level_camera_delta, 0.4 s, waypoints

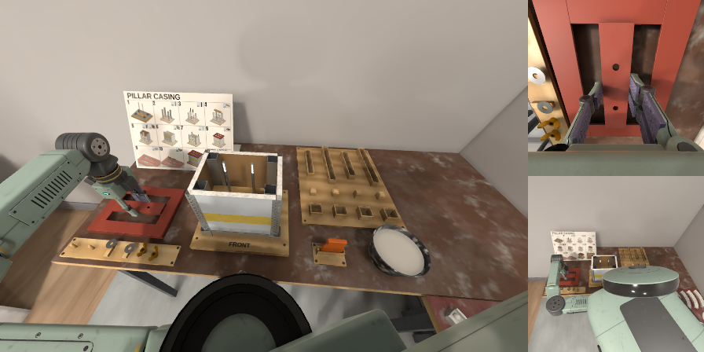R -423 506 337, 0 100 0, 9 0 100, 39. Base. Head -17 47. Camera 528, 0 73 68, 100 0 0

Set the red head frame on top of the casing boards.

R561360503500500500487 B500500500
